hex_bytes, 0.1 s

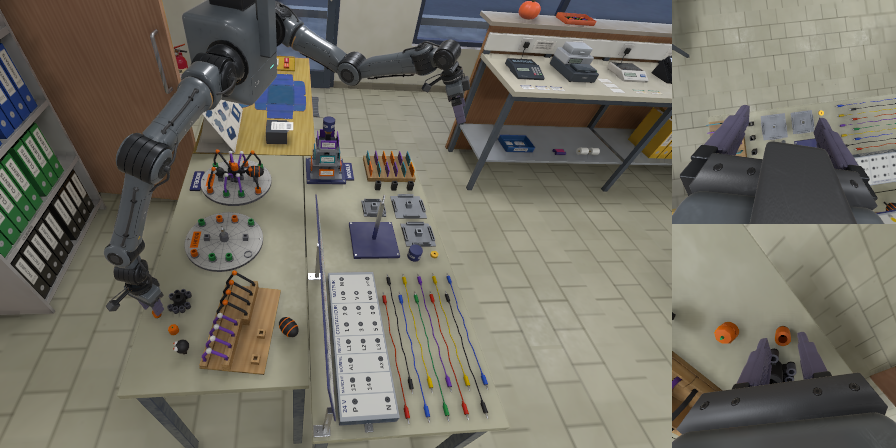R -503 1083 596, 0 100 1, -91 0 41, 39. L 491 612 1147, 50 87 -6, -21 5 -98, 94. Base. Camera 1133, 6 73 68, 100 -8 0

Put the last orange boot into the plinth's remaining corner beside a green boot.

8057FC81B800800800968800800800800800800000800800800
